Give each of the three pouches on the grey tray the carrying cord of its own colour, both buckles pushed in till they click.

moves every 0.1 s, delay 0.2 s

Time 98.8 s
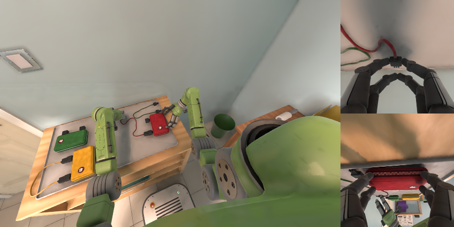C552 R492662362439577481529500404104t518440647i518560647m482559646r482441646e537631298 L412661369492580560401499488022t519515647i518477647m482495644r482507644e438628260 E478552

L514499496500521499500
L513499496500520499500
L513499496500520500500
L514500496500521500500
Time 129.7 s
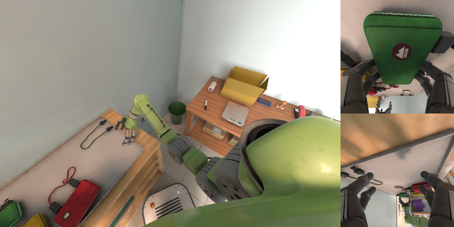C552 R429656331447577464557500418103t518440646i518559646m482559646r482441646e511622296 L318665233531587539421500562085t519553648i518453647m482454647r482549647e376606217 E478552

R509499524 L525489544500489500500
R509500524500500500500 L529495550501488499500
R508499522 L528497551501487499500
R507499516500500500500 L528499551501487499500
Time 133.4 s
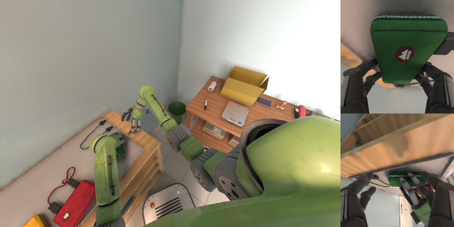C552 R433656346447577463557500418103t518440646i518559646m482559646r482441646e509617305 L413668322472587540418500443082t518552648i518454647m482455647r482547647e447637225 E478552

Li500507500m500508500r500490500
Lt500499500i500503500m500503500r500496500
Lt500501500i500499500m500499500r500501500
L501498499m500499500r500502500
Lt500502500i500498500m500498500r500503500
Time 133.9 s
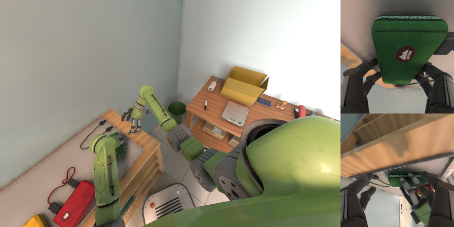C552 R433656346447577463557500418103t518440646i518559646m482559646r482441646e509617305 L413668322472587540418500443083t518553648i518454647m482455648r482547647e447637225 E478552

L501498500t500502500i500498500m500498500r500503500
Lt500504500i500495500m500495500r500505500
Lt500509499i500487500m500487500r500512500
Lt500514498i500480499m500483499r500520499
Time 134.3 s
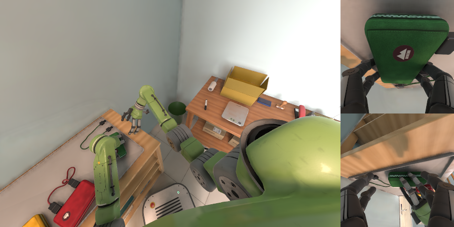C552 R433656346447577463557500418103t518440646i518559646m482559646r482441646e509617305 L413667322472587541418500443090t518556648i518450647m482452648r482550647e448637225 E478552

Lt500515497m500483499r500523497
Lt500507499i500491499r500511499
L500495499t500501500i500498500r500501500
L500488499t500497501
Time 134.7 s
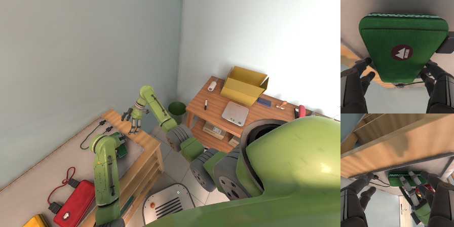C552 R433656346447577463557500418103t518440646i518559646m482559646r482441646e509617305 L413667322472587541418500443125t518572646i518431647m482433647r482573646e447637225 E478552

L500481499
L501476499
L501476499
L501481500
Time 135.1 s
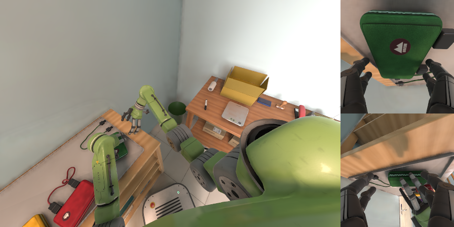C552 R433656346447577463557500418103t518440646i518559646m482559646r482441646e509617305 L412662322472587541418500443123t518570647i518431647m482432647r482570647e447636227 E478552

L500489500
hold
hold
L501499499
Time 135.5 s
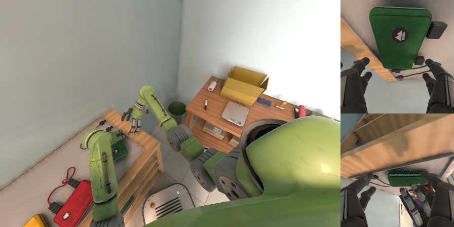C552 R433656346447577463557500418103t518440646i518559646m482559646r482441646e509617305 L412655322472587541418500443122t518569647i518431647m482432647r482570647e447634229 E478552

Lt500499500i500501500m500501500r500498500
L500499500501502501500t500493500i500507500m500506500r500492500
L498499503501504501500t500488500i500511500m500511500r500488500
L495500507501509500500t500489500i500511500m500511500r500488500
L493500511501514500500t500492500i500511500m500510500r500488500
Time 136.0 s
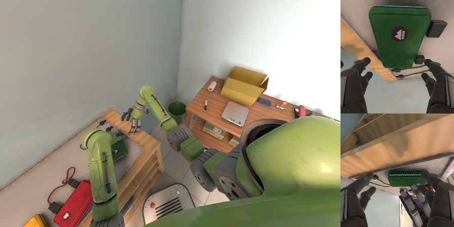C552 R433656346447577463557500418103t518440646i518559646m482559646r482441646e509617305 L412655322472586542416500445109t518563647i518437647m482437647r482562647e447634229 E478552

L491500513501518501500t500495500i500511500m500511500r500488500
L490500514502520501500t500496500i500511500m500511500r500488500
L489500514502521501500t500495500i500511500m500511500r500488500
L490499515502520500500t500493500i500511500m500511500r500488500
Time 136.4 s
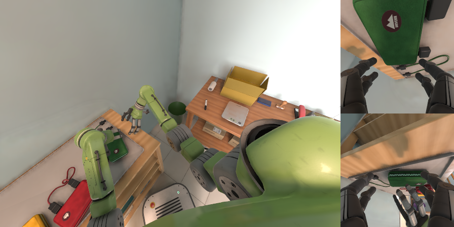C552 R433656346447577463557500418103t518440646i518559646m482559646r482441646e509617305 L408656329484585550405500470085t518553647i518452647m482452647r482546647e445635232 E478552

L490499515502520500500t500491500i500511500m500511500r500488500
L490499514502520501500t500491500i500512500m500512500r500489500
L489500514502520501500t500491500i500506500m500505500r500495500
L489500514502520500500t500491500i500505500m500505500r500496500
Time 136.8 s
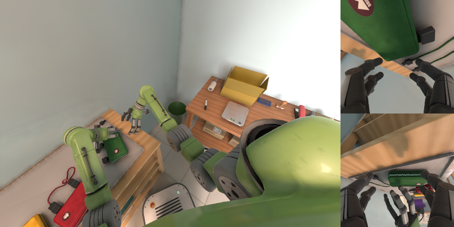C552 R433656346447577463557500418103t518440646i518559646m482559646r482441646e509617305 L404656335499584554400500498062t518543647i518465647m482465647r482533647e440634239 E478552

L489499514503520500500t500489500i500504500m500504500
L490499514502520500500t500496499i500510498m500510498r500490498
L490499514502520499500t500499500i500502500m500502500r500499500
L489499514502520499500t500499500i500501500m500501500r500499500
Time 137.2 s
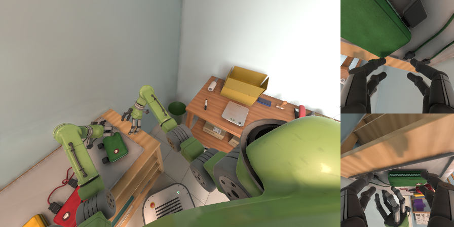C552 R433656346447577463557500418103t518440646i518559646m482559646r482441646e509617305 L401656341513583555403500524047t518533647i518470647m482470647r482530646e432632247 E478552

R498499492 L489500514502520499500t500489499i500510498m500511498r500491498
R495499482 L489499514502520500500t500499500i500498500m500499500r500502500
R492499470 L490499513502519500500t500499500i500497500m500497500
R490500462500501500500 L491499512502518500500
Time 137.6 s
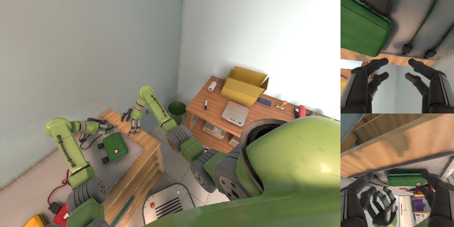C552 R432656341447577464557500418103t518440646i518559646m482559646r482441646e510618302 L396656348532581549416500554038t518529646i518475646m482475646r482525646e423627256 E478552

R490499463 L493499509501514499500
R492499470 L496498505501509500500
R495499483 L499499502500504500500
R499500493
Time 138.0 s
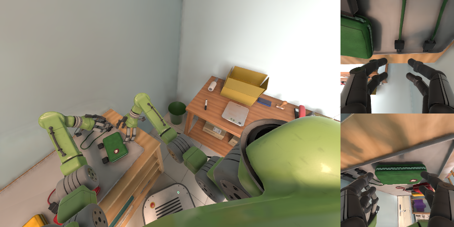C552 R428656329447577465556500417103t518440646i518559646m482559646r482441646e511623294 L394656351541580544426500568044t518530646i518470646m482470646r482530646e416621264 E478552

L501499500500500500500
hold
hold
L501504500
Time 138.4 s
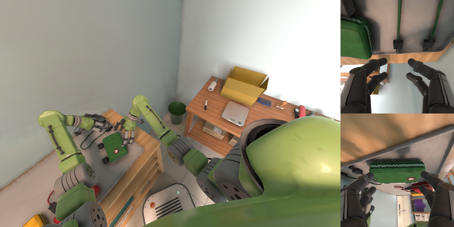C552 R427656327447577464556500417103t518440646i518559646m482559646r482441646e511623293 L393656351542580544427500569044t518530646i518470646m482470646r482530646e415620265 E478552

L501511500500498501500
L501518500
L502522500500497500500
L502523500
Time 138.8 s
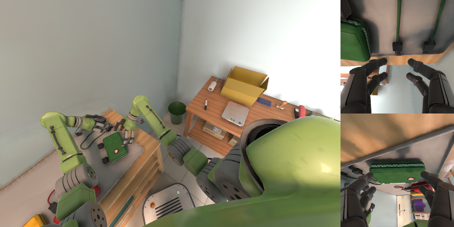C552 R427656328447577464556500417103t518440646i518559646m482559646r482441646e511623293 L393660352540580544426500567044t518530646i518470646m482470646r482530646e416622264 E478552

L502521499500498500500
L501514500
L501510499
L501504499
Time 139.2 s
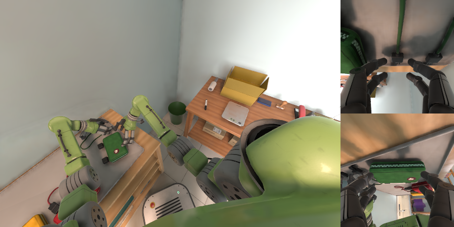C552 R427656328447577464556500417103t518440646i518559646m482559646r482441646e511623293 L393669352540580545424501565044t518530646i518470646m482470646r482530646e417625263 E478552

hold
R501499499500501500500
hold
hold
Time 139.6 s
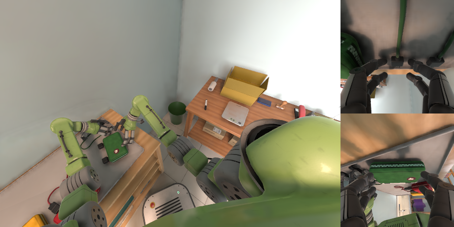C552 R427656328447577464556500417103t518440646i518559646m482559646r482441646e511623293 L393670352539580545424500565044t518530646i518470646m482470646r482530646e417625263 E478552

R501499500 Lt500499500i500501500m500501500r500499500
Lt500493500i500506500m500507500r500493500
Lt500488500i500511500m500512500r500489500
Lt500488500m500512500r500489500
Lt500488500i500512500m500512500r500489500
Li500513500m500510500r500489500
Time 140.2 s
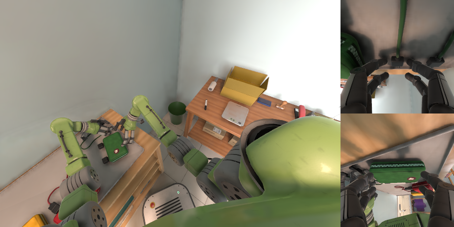C552 R427656328447577464555500417103t518440646i518559646m482559646r482441646e511623293 L393670352539580545424500565033t518522647i518473647m482477647r482523646e416625263 E478552

Lt501500500i500507500m500505500r500496500
Lt500502499i500501499m500504500r500495500
Lt500490496i500515495m500510496r500491496
Lt500479491i500528488m500522488r500478488
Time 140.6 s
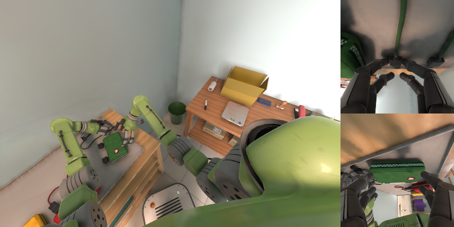C552 R427656328447577464555500417103t518440646i518559646m482559646r482441646e511623293 L393670352540580545424501565026t519517647i518476648m482487647r482513646e416625264 E478552

Lt500472486i500541479m500532479r500469480
Lt500475487i500542478m500526482r500474483
Lt500476488m500525484r500475485
Li500541480
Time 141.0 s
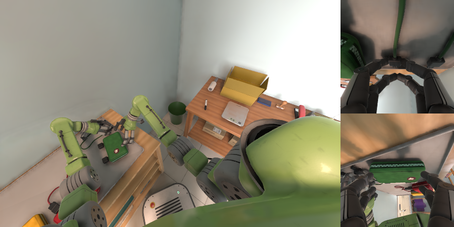C552 R427656328447577464555500417103t518440646i518559646m482559646r482441646e511623293 L393670352540580545424501565021t519513646i518476647m482495643r482505643e416625263 E478552

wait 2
L501496500
L500490499
L494483489501501501500t500477488i500539481m500523486r500477486
L487479475501502500500t500483492i500530487m500515492r500485492
L480483462500504500500t500488495i500524491m500509496r500491496
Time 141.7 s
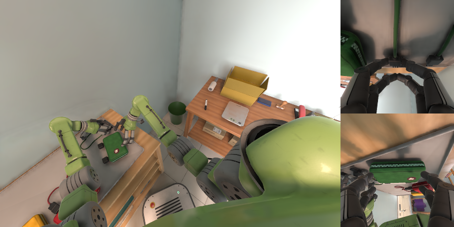C552 R427656327447577464555500417103t518440646i518559646m482559646r482441646e511623292 L391666349539580545425500566021t519514646i518477647m482495643r482505643e417625262 E478552

L474491454500505500500t500485494i500527489m500512494r500488494
L471497450500505500500t500482492i500531487m500516491r500484492
L471499449500505500500t500479490i500534485m500520489r500481489
L477499448499506500500t500476488i500537482m500523486r500478487
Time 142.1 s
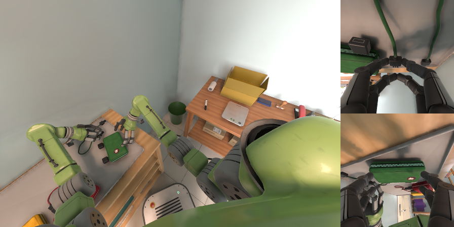C552 R427656328447577464555500417103t518440646i518559646m482559646r482441646e511623293 L382663333542580544428499570022t519515646i518477647m482495643r482506643e413624255 E478552

L484500446499507500500t500474486i500540479m500525483r500475484
L500499446500508500500m500525484
L516499447500508500500i500539480
L530500453499508500500
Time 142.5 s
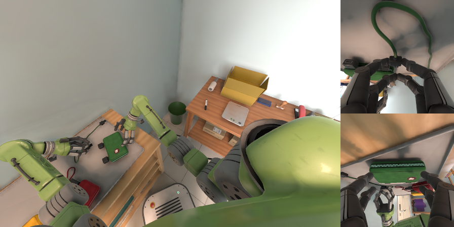C552 R427656328447577464555500417103t518440646i518559646m482559646r482441646e511623293 L375662312545580540434499576021t519514646i518477647m482495643r482505643e412624246 E478552

L536501460499508499500
L536503469499507499500
L531506476499505499500
L522508486500504499500
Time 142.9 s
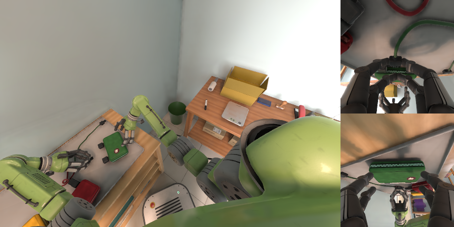C552 R427656328447577464555500417103t518440646i518559646m482559646r482441646e511623293 L387663295548580535442499581021t519514646i518477647m482495643r482505643e424624237 E478552

L512508495500502499500
L505505500t499476488i500538481m500523486r500477486
Lt499482492i500529488m500515492r500485492
Lt500488495i500521493m500507497r500493497
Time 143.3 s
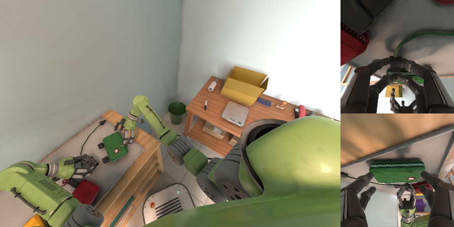C552 R427656328447577464555500417103t518440646i518559646m482559646r482441646e511623293 L393666292550580533444500583021t518514646i518477647m482495643r482505643e429626234 E478552

hold
hold
hold
hold
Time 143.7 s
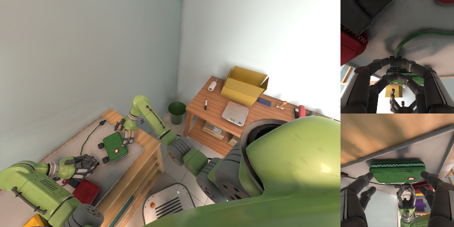C552 R427656328447577464555500417103t518440646i518559646m482559646r482441646e511623293 L393666292550580533445500583022t519515647i518477647m482495643r482506643e429625234 E478552

L502499500
hold
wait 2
R501502499 L502499499
R500506498 L504499500
